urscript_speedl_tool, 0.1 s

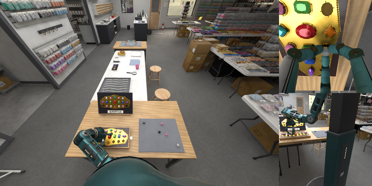R -288 779 252, 0 100 0, -49 0 -87, 15, tips 0 -15 152, 14 8 152, -14 8 152. Base. Head -19 45. Camera 833, 0 71 71, 100 0 0

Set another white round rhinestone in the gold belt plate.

speedl(in_tool([0.004, 0.005, 0.028, 0.00, 0.00, 0.00]), a=5)
rq_move(255)
set_thumb([0.000, 0.000, 0.000])
set_index([0.000, 0.000, 0.000])
set_middle([0.000, 0.000, 0.000])
set_base([0.000, 0.000, 0.00])
set_head([0.00, 0.00])
